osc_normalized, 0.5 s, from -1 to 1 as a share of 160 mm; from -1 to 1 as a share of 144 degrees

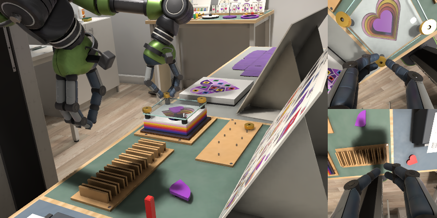R 407 -176 171, 0 0 -100, -1 -100 0, 7, tips 0 -13 145, 12 11 146, -12 11 146. L 341 227 82, 6 3 -100, -71 -70 -6, 14, tips 0 15 145, 12 -15 147, -12 -16 146. Base. Camera 850 -637 414, -48 80 -36, 87 49 -8

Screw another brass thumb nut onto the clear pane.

[-0.002, -0.001, 0.001, 0.000, 0.000, 0.000, 0.89, 0.000, 0.000, 0.000, 0.000, 0.000, 0.000, 0.000, 0.000, 0.000, -0.006, 0.031, 0.001, 0.021, 0.001, -0.420, 1.00, 0.000, 0.000, 0.000, 0.000, 0.000, 0.000, 0.000, 0.000, 0.000, 0.000, 0.000, 0.000]
